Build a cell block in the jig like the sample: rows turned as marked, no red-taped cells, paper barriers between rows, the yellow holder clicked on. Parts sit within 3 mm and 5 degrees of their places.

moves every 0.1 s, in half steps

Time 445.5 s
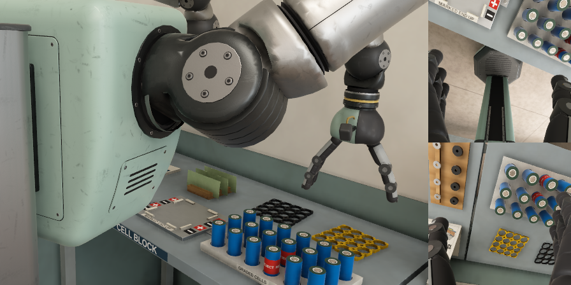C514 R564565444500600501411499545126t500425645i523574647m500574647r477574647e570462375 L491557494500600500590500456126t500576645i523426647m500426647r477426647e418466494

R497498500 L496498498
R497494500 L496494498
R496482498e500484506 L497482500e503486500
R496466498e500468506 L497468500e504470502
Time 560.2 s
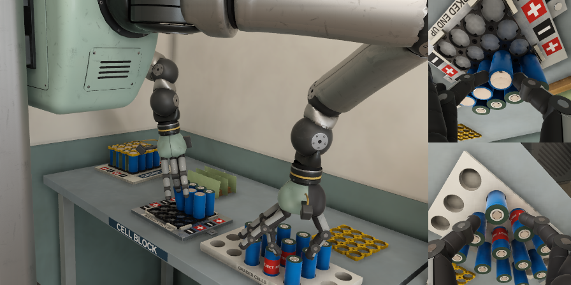C514 R544603452496600500400496503046t500467645i523602629m500531646r477603629e567492392 L479605542519598498496503600027t500525644i523412641m500480646r477422645e409502577

L515498495505498518500
L509498497504500512500
hold
hold
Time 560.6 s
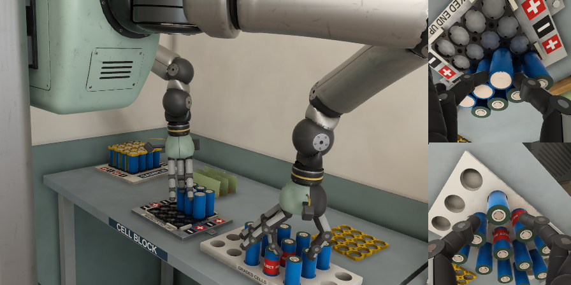C514 R544603452496600500400496503046t500467645i523602629m500531646r477603629e567492392 L482605542509600501495499600027t500525644i523412641m500480646r477422645e418501575

L494498498500500500500
hold
R498500499t500502500m500499500 Lt500491498m500513496
R499510497t500505500m500495500 Lt500497499m500504499
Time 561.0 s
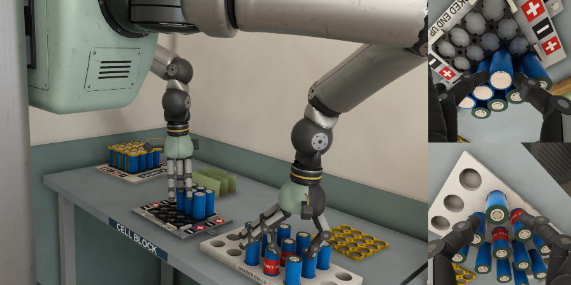C514 R544603452496600500400496503046t500467645i523602629m500531646r477603629e567492392 L481605542509600501495499600027t500525644i523412641m500480646r477422645e419501575

R499518497 L499498497t500501500m500499500
R498514499t500505500m500495500 L498496496
R497506501t500505500m500495500 Lt500501500
R496502499t500505500m500495500 L497490498t500501500m500500499
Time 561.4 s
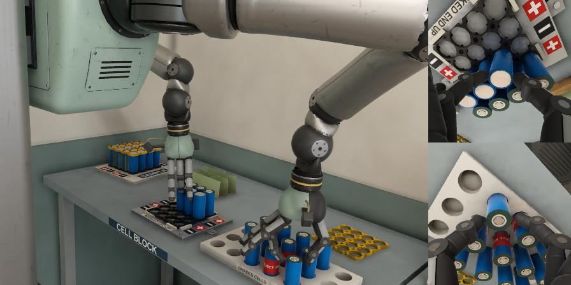C514 R544606452496600500400496503035t500472645i523602629m500526646r477603629e567493393 L482605541509600501495499600030t500526645i523412641m500478647r477422645e419501575

R497500498t500505500m500495500 L498484499t500503500m500497500
Rt500505500m500495500 L497470501t500507500i500495497m500491500r500492496
Rt500501500m500499500 L494460501498500499500t500508500i500491493m500491500r500485491
Rt500510497i500497503m500485495r500498501 L492460502493500493500t500505500i500491493m500493500r500484490
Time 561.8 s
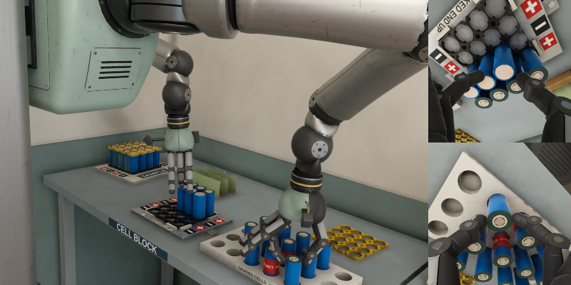C514 R544607452496600500400496503029t500476645i523602629m500523647r477603629e567494393 L481599541509600501495500600041t500531645i523409639m500472647r477416642e417498575

Rt500519492i500495504m500471487r500495504 L491466503484502485500i500494495r500484490
Rt500526488i500494505m500462480r500494505 L487470506479502481500i500495496r500488492
Ri500494505r500494505 L486474507477502480500
R497496501t500526489i500494505m500463480r500494505 L486478507478502479500i500490491r500497497
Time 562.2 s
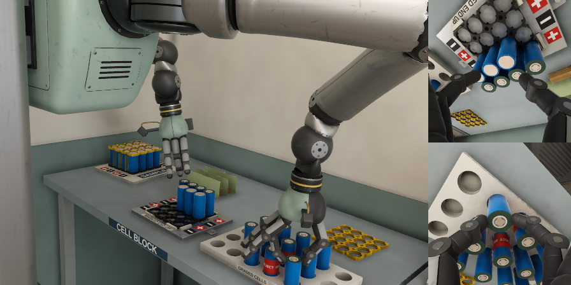C514 R544607452496600500400496503025t500478644i523597634m500521646r477597634e567494393 L480592542521597486497515599047t500533645i523406637m500469646r477399631e400497578

R497490501t500525489i500493505r500493505 L487480506478502479500r500499499
R498468499i500493505r500493504 L485484505478502479500r500498498
R498442499i500493504r500493504 L484484506480504480500i500493494
R499416502i500493504r500493504 L484484506478504479500i500496496r500496496
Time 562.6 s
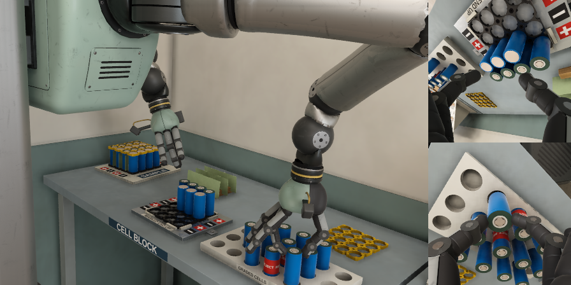C514 R544600452496600500400496503025t500478644i523589639m500521646r477588639e566491391 L477588543535589471503530595047t500533645i523401632m500469646r477400632e383498578

R494404506i500493504m500462480r500493504 L484486506477502480500i500496496
R479412525i500493504r500493504 L484488506477502480500i500499499
R462428547500500500500i500494503r500493503e513466554 L486490507478502479500i500499499
R450456563506500506500e514474564 L485490509478502479500e462502489
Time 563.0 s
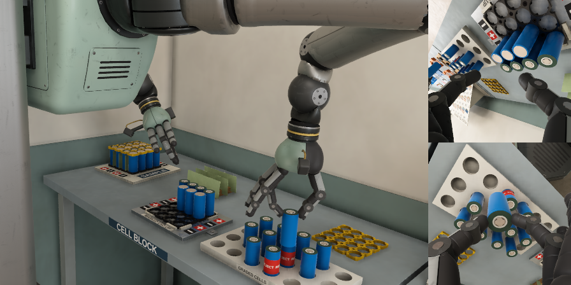C514 R541583456496600501400496503025t500478644i523582644m500521646r477582643e567484393 L475585544546578457510544590047t500533645i523397629m500469646r477400631e371500575

R444478571513500513500 L485488509478502479500
R448488566519500519500i500498501 L485488505480502480500
R455490554525500524500 L484488502480502480500
R461490546529500526500 L484488502478502479500
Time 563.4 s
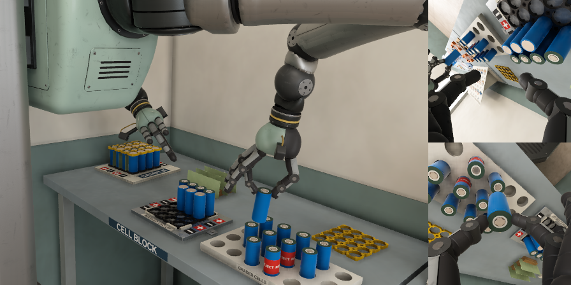C514 R528578472483598513401483501025t500478644i523578645m500521646r477578645e568484398 L472583546557560444520557580047t500533645i523398629m500469646r477400631e364501572

R463492543529500526500 L484488502477502480500
R466494542527500525500 L485490505477502480500
R470494543527500525500 L487490506478502479500
R468494541529502526500 L485490505478502479500
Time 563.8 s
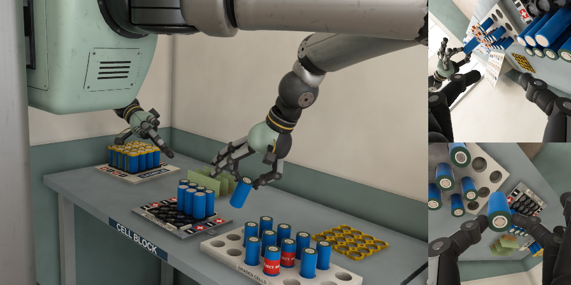C514 R520577482465588532406465496025t500478644i523578645m500521646r477578645e566489391 L469580547564539434531566569047t500533645i523398629m500469646r477400631e361504570

R469494537529502526500 L486486503480502480500
R470496535527500525500e496516488 L488484500480502480500
R470496535527500525500 L489484495478502479500
R470496538529500526500 L495486490479502481500
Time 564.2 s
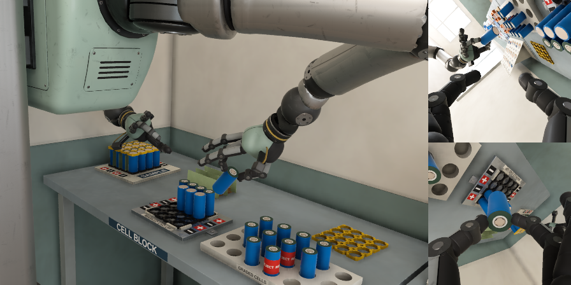C514 R513576492450572548415449487025t500478644i523578645m500521646r477578645e565494388 L466576547567518428542570557047t500533645i523398629m500469646r477400631e360509569

R470496535529500526500 L504488486480502482500
R470496535527502525500 L511494483484502485500
R469496537527502525500 L512498482485502486500
R468496539527500525500 L512498482491500492500
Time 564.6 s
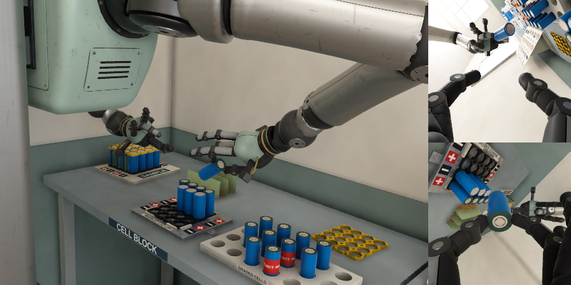C514 R507575500440553560424439478025t500478644i523578645m500521646r477578645e565501390 L468575545567502426551572548047t500533645i523398629m500469646r477400631e363516568

R467496540527500525500 L511498483496500495500
R464496541529502526500 L507498490
R463496543529502526500
R461496546528500523500 L499498497
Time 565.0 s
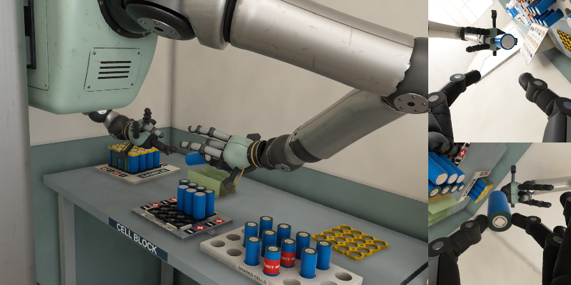C514 R498573511431523569439430462025t500478644i523578645m500521646r477578645e564512398 L470574542567498426553571546047t500533645i523398629m500469646r477400631e364518567

R458498547526500522500e486562555
R458498547522502521500e480562556
R460498543517502518500e477558550
R464498536512502510500e480544542
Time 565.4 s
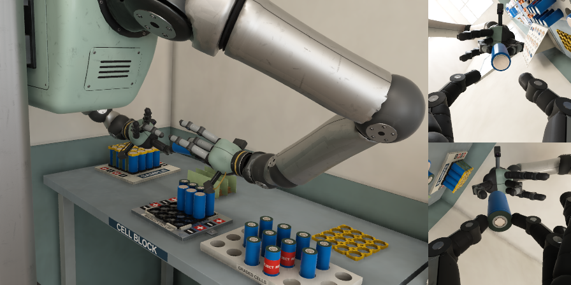C514 R489573522429501571450429451025t500478644i523578645m500521646r477578645e560525409 L470574542567498426553571546047t500533645i523398629m500469646r477400631e364518567

R471498526507500504500
R484498514
hold
hold
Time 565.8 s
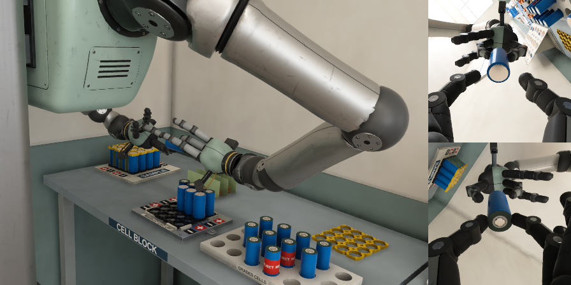C514 R485573526429497571451429448025t500478644i523578645m500521646r477578645e559529413 L470574542567498426553571546047t500533645i523398629m500469646r477400631e364518567

hold
hold
hold
R501498496 L501500496
hold
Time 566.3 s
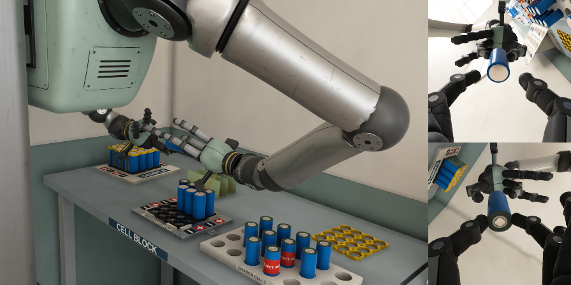C514 R486573525429497571451429449025t500478644i523578645m500521646r477578645e559529413 L470575542567498426553571546047t500533645i523398629m500469646r477400631e364518567

hold
hold
L508496488495500497500t500497500m500503500r500498498
L514496478493500493500t500495500m500505500
L512498482494500494500
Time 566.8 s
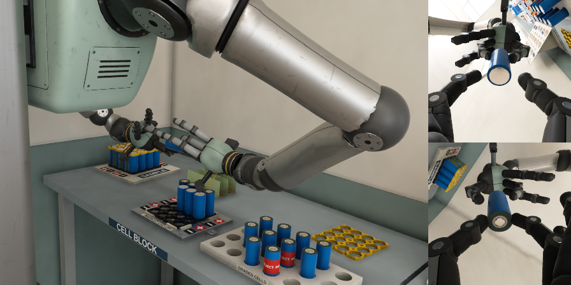C514 R486573525429497571451429449025t500478644i523578645m500521646r477578645e559529413 L472574540567494426555571543043t500532645i523398629m500471646r477400632e365520567

L507496490t500495500m500505500r500497497
L502498494t500496500m500505500
Lt500496500m500505500
Lt500496500m500505500
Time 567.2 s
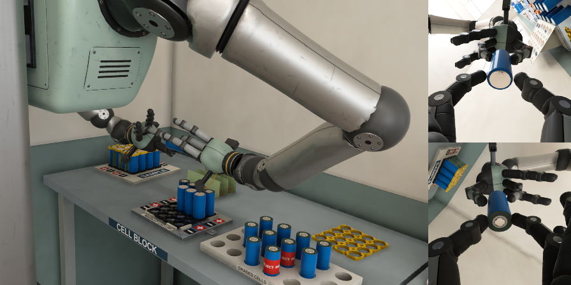C514 R486573525429497571451429449025t500478644i523578645m500521646r477578645e559529413 L472574539567492426556571543032t500527645i523398629m500477646r477401632e365521567

Lt500496500m500505500
Lt500496500m500499500
Lt500492497i500502502m500514495r500498498
Lt500483493i500505504m500528487r500501500
Lt500475489i500506505m500539479r500503503
Li500506505m500537481r500505504
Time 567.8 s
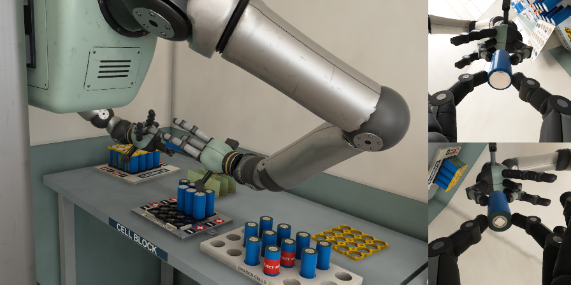C514 R486573525429497571451429449025t500478644i523578645m500521646r477578645e559529413 L472574539567492426556571543026t500523644i523400631m500479646r477404635e365521567

Li500506505m500537481r500504503
Rt500519493m500470486 Li500507505r500505503
R501498496t500507498m500489497 Li500507505
R502498494t500499500m500500501 Li500507504r500503502
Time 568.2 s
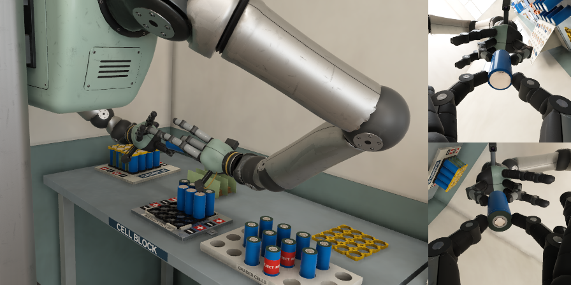C514 R486573525429497571451429449026t500477644i523578645m500521646r477578645e559529413 L472574539567492426556571543025t500523644i523409638m500480646r477410639e365521567

R504500491m500501500 Li500507504r500506503
R509500487 L498498499502500501500i500507504r500506504
R524500475498500499500t500500499m500500499 L498500503507500507500i500507504
R536502464495500497500t500497500i500502499m500503500r500502499 L497504505516500513500i500506503r500504502
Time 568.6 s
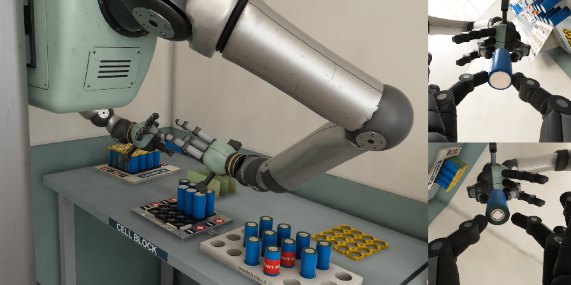C514 R488573523429498571451429449028t500476644i523578645m500522646r477578645e560527410 L472575539567495426554571544025t500523644i523417643m500480646r477415642e365520567

R538504460489500488500t500493500i500512493m500507500r500511494 L497504508522498517500r500501500
R537506462480500480500t500492500i500517490m500508500r500517491 L495504511526498522500
R535506468475500476500i500516490r500515491 L493504510528498523500i500502501r500502501
R530510472473500475500t500496500i500512492m500504500r500514491 L493506510528496523500
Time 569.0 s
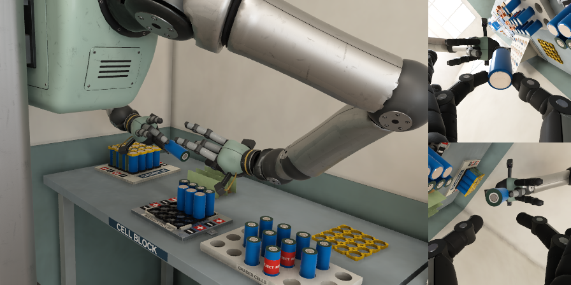C514 R497575515431517570442430459042t500469644i523592637m500529646r477592637e563517402 L472577542567519428543569558025t500523644i523421644m500480646r477417643e363510569

R525510476473500475500i500509493r500509493e517444492 L493506510528496523500
R523510479473500475500i500507495r500507495e514450497 L495504508528498523500
R523510479473498475500 L497502508530498524500
R523510479473498475500r500503497 L498502506530498524500
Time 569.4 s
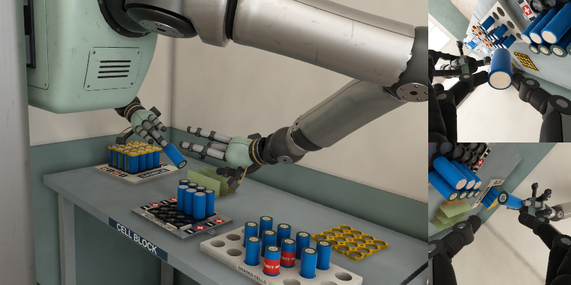C514 R502578510436543564429435473046t500468644i523602630m500531646r477601631e566506400 L471579544563546437529561574025t500523644i523422645m500480646r477420644e360503570

R520510480474498474500i500501499r500502498 L497504505528498523500e509476508
R519510481474500474500r500501499 L497506505528498523500
R519510481473500475500 L499506504528498523500
R519510481473500475500 L501506503530496524500
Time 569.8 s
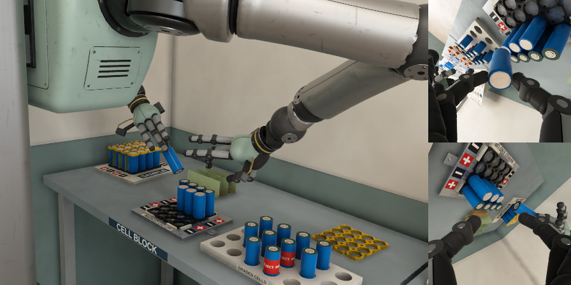C514 R508582506447566553417446485046t500468644i523602629m500531646r477603629e568499402 L470581546554568451518548586025t500523644i523422645m500480646r477420645e362499572

R519510481471500474500 L501506503530496524500
R521512483471498474500 L499508502528498523500
R521512483473498475500e503468557 L499510502528498523500e550488518
R519514481473500475500e501468560 L500510500528496523500e559484519
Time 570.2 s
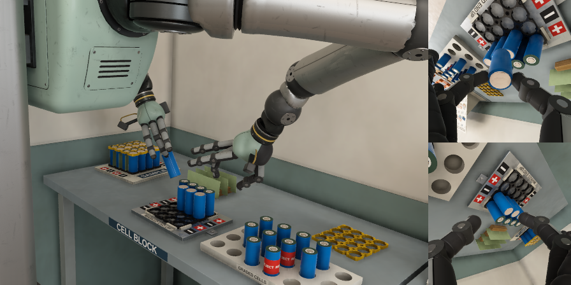C514 R512584502459582539409458493046t500468644i523602629m500531646r477603629e569493412 L470583547543584467510532594025t500523644i523422645m500480646r477420645e370496575

R520514480473500475500e499470564 L501512498528498523500
R520512480473500475500 L501514498528498523500
R523514479472500473500 L503518499528496523500
R524518478474500474500 L503526499525496521500
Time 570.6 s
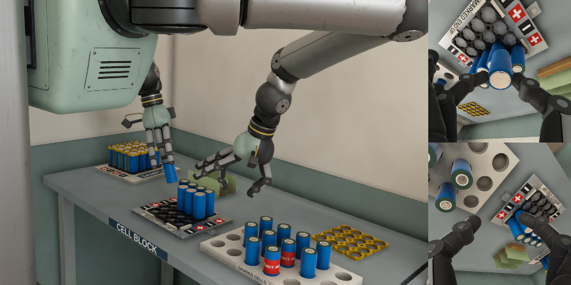C514 R518588497479596519402478501046t500468644i523602629m500531646r477603629e568487425 L470588549526596490503510599025t500523644i523422645m500480646r477420645e385494578

R525522476473500475500 L507544500516498513500
R525528476475500476500 L509560497507500504500
R523538479482500484500 L505558496
R518548480491500492500 L504542498
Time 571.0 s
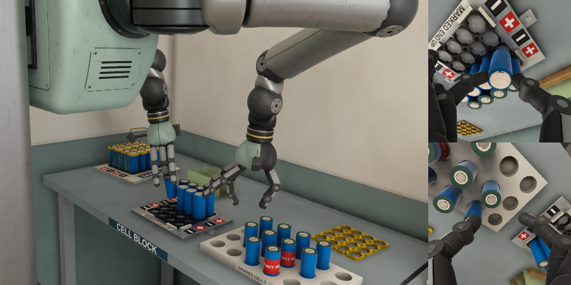C514 R524594493494600503400494503046t500468644i523602629m500531646r477603629e565487438 L472598549520598497502503600025t500523644i523422645m500480646r477420645e395500578

R510548485496498495500 L502518497
R505538492
R501520496 L499498497
hold
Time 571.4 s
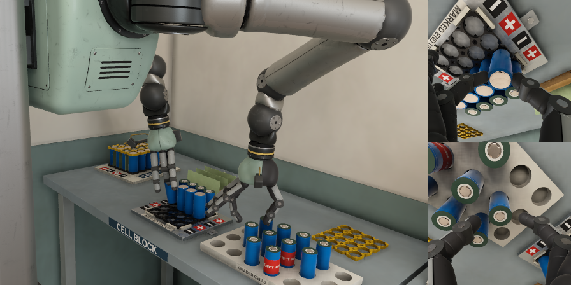C514 R527603490497600500400497502046t500468644i523602629m500531646r477603629e565492439 L472602549520598497502503600025t500523644i523422645m500480646r477420645e396502578

L498498499
hold
hold
hold
L506502499
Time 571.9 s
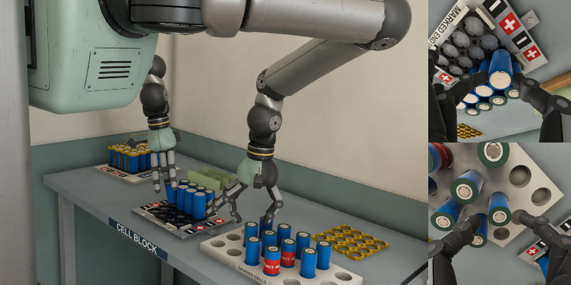C514 R526603491497600500400497502046t500468644i523602629m500531646r477603629e565492439 L472602549520598497502503600025t500523644i523422645m500480646r477420645e396502578

L513506499499500502500
L510508499
L501506498
L495502497
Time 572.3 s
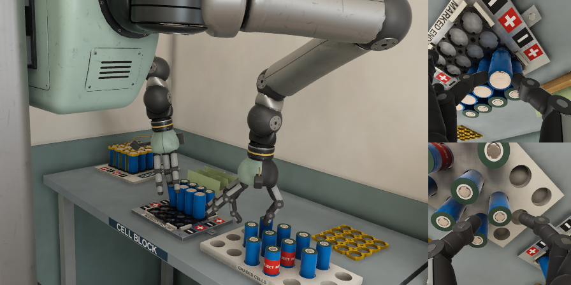C514 R527603491497600500400497502046t500468644i523602629m500531646r477603629e565492439 L474604549519598496502503600025t500523644i523422645m500480646r477420645e398503578

L492500497
L497500498499500504500
L503500499501500510500
L513498499502500516500
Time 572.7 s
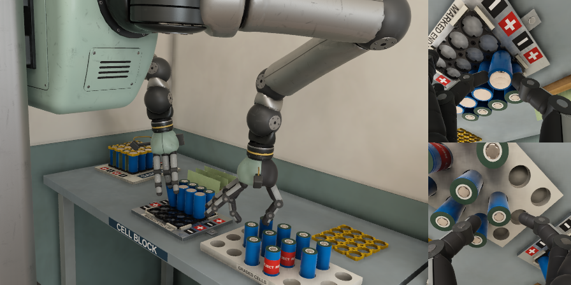C514 R526603491497600500400497502046t500468644i523602629m500531646r477603629e565492439 L473605549516599496502503600025t500523644i523422645m500480646r477420645e401503578

L515500495501500517500
L509500497500500512500
hold
hold
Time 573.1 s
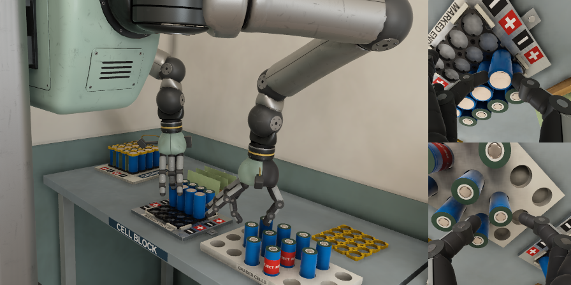C514 R527604490497600500400497502046t500468644i523602629m500531646r477603629e565492439 L476605549507600496502503600025t500523644i523422645m500480646r477420645e409502577

L497496498
hold
hold
R498508499t500502500m500497500e497502508 Lt500487496m500520493
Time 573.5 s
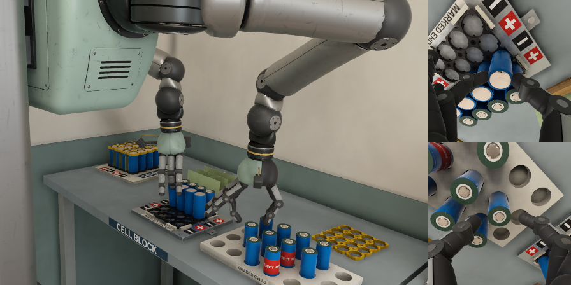C514 R526603491497600500400497502046t500468644i523602629m500531646r477603629e565492439 L475605549508600497502503600025t500523644i523422645m500480646r477420645e409502577

R496516499t500504500m500495500e497508508 L501498496t500501500m500501500
R496514499e496508509 Lm500499500
R498508499t500504500m500495500 L498496496t500501500
Rt500504500m500495500 L497490498m500500499
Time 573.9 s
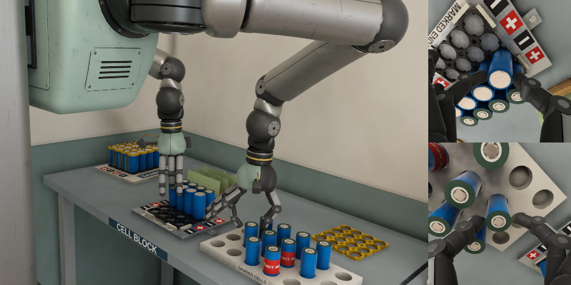C514 R526607491497600500400497502038t500471644i523602629m500526646r477603629e564493441 L476605548507600496502503600030t500525644i523422645m500477647r477420645e409502577

Rt500504500 L498482499t500501500
Rt500504500m500496500 L497464501t500505500i500498499m500496500r500499499e501476503
Rt500504500m500496500 L496446509t500508500i500487493m500491500r500488493e494464506
Rm500496500 L487444539501502503500i500486492r500486492
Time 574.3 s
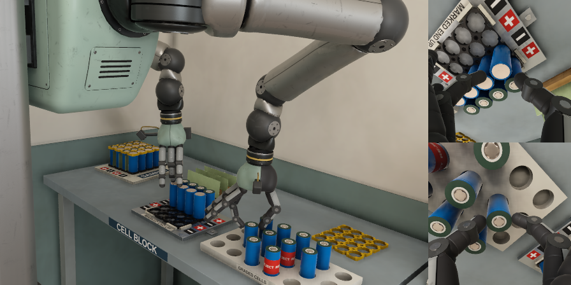C514 R526607491497600500400497502030t500475644i523602629m500522646r477603629e564493441 L475598550508600497502503600036t500528644i523419644m500474646r477417643e408497578

Rt500503499m500493498r500499501 L479454570502502504500i500486492m500494500r500487491
Rt500513496i500495504m500479492r500495504 L472470591502500504500i500487491r500490492
Rt500522491i500494505m500466483r500494505 L469486599501500506500i500490492r500495496
Rt500525490i500494505m500464481r500494505 L470492602501502506500
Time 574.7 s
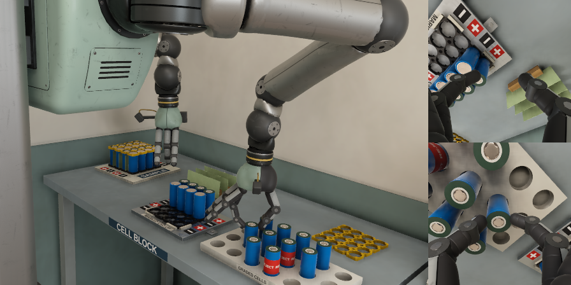C514 R526607491497600500400497502026t500476644i523600631m500520646r477600631e564493441 L471591565505600498502502600046t500533644i523403634m500469646r477406636e400492579

R498490499t500526489i500494505m500464481r500494505 L470492602504502505500i500496496
R499466497i500494505r500494505 L470492597504500505500r500496497e494486501
R499440497i500493505r500493505 L471492596504500505500i500496496r500496496e503484499
R498416499i500493504r500493504 L473492585r500496496
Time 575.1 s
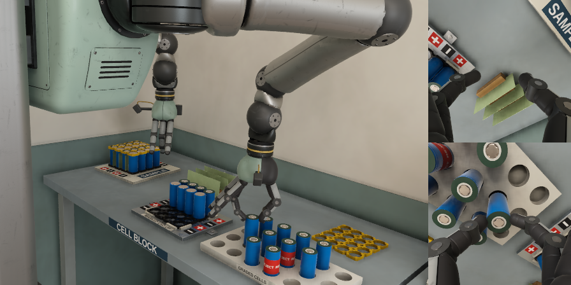C514 R526600491497600500400497502025t500477644i523592638m500519646r477592638e565489439 L464589591501600499503501600046t500533644i523402633m500469646r477401632e397489579

R493402503500502500500 L478494571
R473414520502506501500i500494504r500495503 L481496555502500501500
R448436540503510499500i500493504r500493504 L487496542i500493494
R429468554504516498500e471488574 L494496520
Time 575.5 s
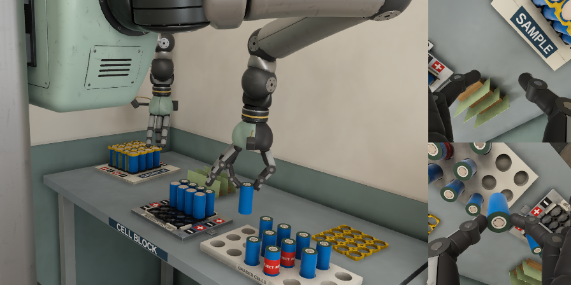C514 R520582495497600502400497507025t500477644i523585642m500519646r477585642e564479442 L460589604500600500503500600046t500533644i523402633m500469646r477398629e397488579

R418490561507520497500i500497501e463500586 Li500496496
R414498563508524498500i500498501r500497501e454510589 L498498499
R414498563510526499500i500497501e449512586
R415500561509526497500e446514584 Li500496497
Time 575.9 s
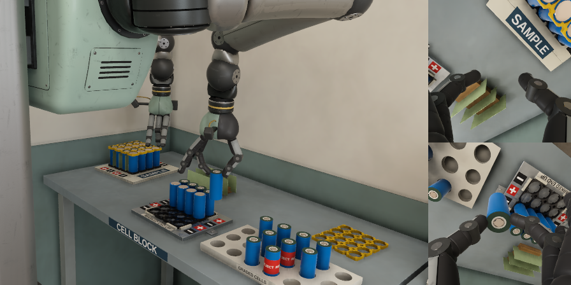C514 R502581510500600508403498524025t500477644i523580644m500519646r477580644e554480461 L460589605500600500504500600046t500533644i523401632m500469646r477398629e397489579

R415498561509528497500r500498501e437514583 Li500496496
R416498563511526498500e427512579
R416498563511524498500e424512572 Li500499499
R415498561508522498500e420512568
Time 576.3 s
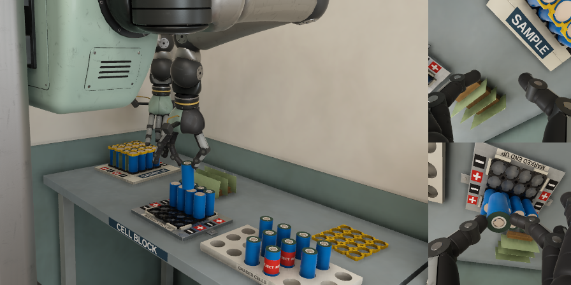C514 R483581524504599515410498543025t500477644i523578645m500519646r477578645e538483479 L460589605500600500503500600046t500533644i523397629m500469646r477398629e397488579

R418502561508520498500e415512561
R434526555506512499500 Le508498498
R452552545
R479566529
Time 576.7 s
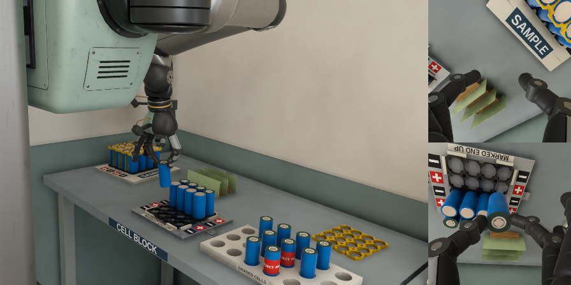C514 R469586536507598517414497551025t500477644i523578645m500519646r477578645e521488490 L459589605500600500503500600046t500533644i523397629m500469646r477398629e397488579

R501570510
R508558503
R504540501
R503520499
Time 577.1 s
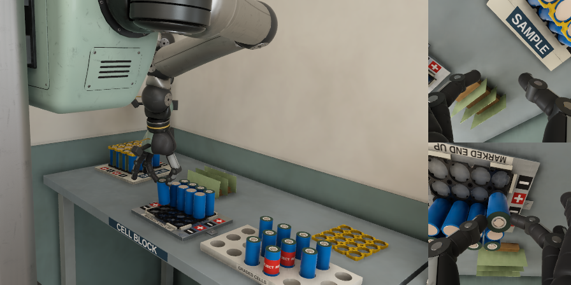C514 R468600540506598517414497551025t500477644i523578645m500519646r477578645e518496491 L460589605500600500503500600046t500533644i523397629m500469646r477398629e397488579

hold
hold
hold
hold
hold
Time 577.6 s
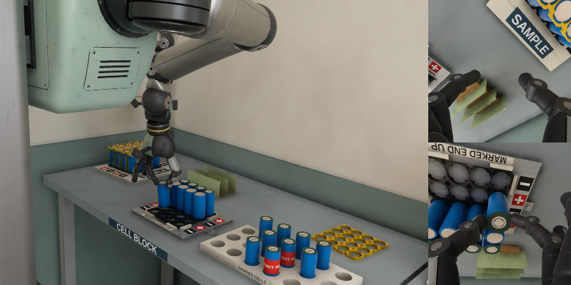C514 R468601540506598517414496551025t500477644i523578645m500519646r477578645e519497491 L460589605500600500503500600046t500533644i523397629m500469646r477398629e397488579

L501498496
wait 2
R502502501501500498500 L501496496
R502506504
R502508501501500498500
